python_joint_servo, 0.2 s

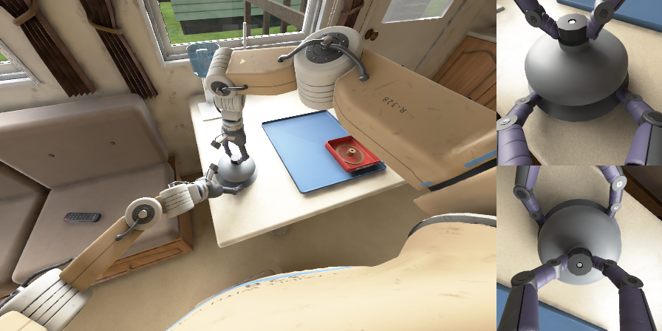R joints 101 0 -116 53 -73 22 118, 492 -137 819, 0 1 -100, 89 45 0, 25, tips 0 -20 145, 0 21 146. L joints 40 7 -61 84 -26 -36 134, 458 -92 755, 46 -65 -60, -82 -57 -2, 102, tips 0 60 146, 0 -59 146. Torso joints 419. Base. Head -22 51. Camera 97 -28 1282, 58 -23 -78, -37 -93 0
right.servo_j([1.766, -0.006, -2.027, 0.933, -1.274, 0.391, 2.068])
right.gripper.move(0.025)
right.move_thumb(0.000, -0.020, 0.145)
right.move_index(0.000, 0.021, 0.146)
left.servo_j([0.691, 0.124, -1.059, 1.460, -0.454, -0.637, 2.332])
left.gripper.move(0.102)
left.move_thumb(0.000, 0.060, 0.146)
left.move_index(0.000, -0.059, 0.146)
torso.move(0.419)
base.move(0.000, 0.000, 0.000)
head.move(-0.382, 0.891)

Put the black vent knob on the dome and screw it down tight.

right.servo_j([1.764, -0.015, -2.035, 0.914, -1.281, 0.399, 2.070])
right.gripper.move(0.014)
right.move_thumb(0.000, -0.021, 0.145)
right.move_index(0.000, 0.022, 0.146)
left.servo_j([0.690, 0.123, -1.043, 1.455, -0.489, -0.645, 2.361])
left.gripper.move(0.104)
left.move_thumb(0.000, 0.062, 0.146)
left.move_index(0.000, -0.061, 0.146)
